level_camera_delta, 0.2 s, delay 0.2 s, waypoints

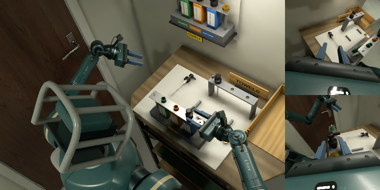R 4 1008 595, -71 18 68, 69 1 72, 42. L -212 973 910, 82 58 2, 3 0 -100, 36. Base. Camera 1203, -16 80 58, 98 20 0

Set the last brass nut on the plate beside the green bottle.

R551487459485528493504 L500500499500501501500 B500500500
